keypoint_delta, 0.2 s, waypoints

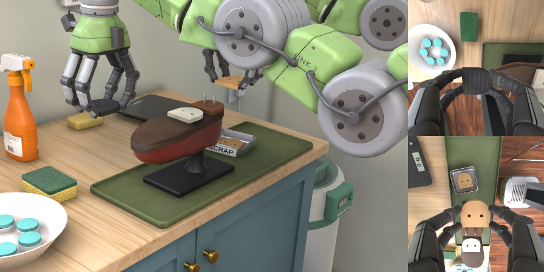R 77 334 1128, 0 100 0, 79 0 -61, 48, tips 19 -33 146, 18 31 146, -18 33 147, -18 -36 147. L -155 324 908, 0 100 0, 66 0 75, 43, tips 19 29 146, 18 -30 146, -18 -30 146, -18 29 146. Base. Camera 530, 2 38 92, 100 -5 0

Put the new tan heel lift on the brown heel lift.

R465500471512500491488500506t500505499i500491498m500492499r500509499 L499500499491500490511501513t498465485i507552468m507552469r507449470 B500500500
